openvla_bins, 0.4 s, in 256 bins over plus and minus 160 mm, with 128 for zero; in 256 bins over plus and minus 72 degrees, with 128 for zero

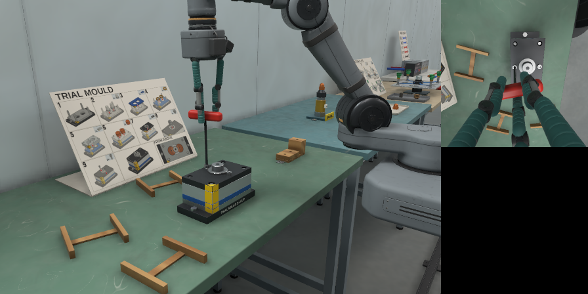R -35 -77 875, 3 95 30, 100 -4 4, 29. Base. Camera 411, -1 -95 -30

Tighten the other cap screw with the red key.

130 129 126 129 205 152 41 128 128 128
